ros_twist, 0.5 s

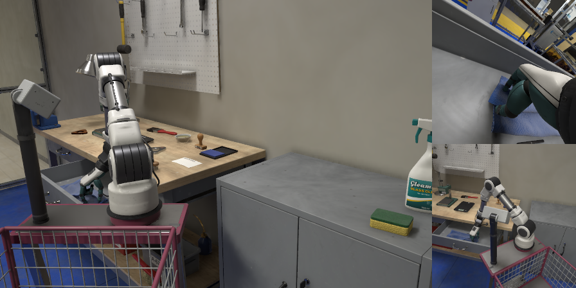R 633 194 28, 0 0 -100, -41 91 0, 24, tips 15 20 124, 15 74 125, 7 43 73, -10 41 65. Camera -821 -439 684, 96 6 -28, 6 -100 -3

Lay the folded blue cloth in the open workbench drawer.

twist: {linear: {x: 0.001, y: 0.002, z: 0.046}, angular: {x: 0.00, y: 0.00, z: -0.02}}
gripper: {position: 0.018}
thumb: {thumb_x: 0.000, thumb_y: 0.010, thumb_z: 0.000}
index: {index_x: 0.000, index_y: -0.007, index_z: 0.002}
middle: {middle_x: 0.000, middle_y: -0.001, middle_z: 0.002}
ring: {ring_x: 0.000, ring_y: 0.000, ring_z: 0.000}
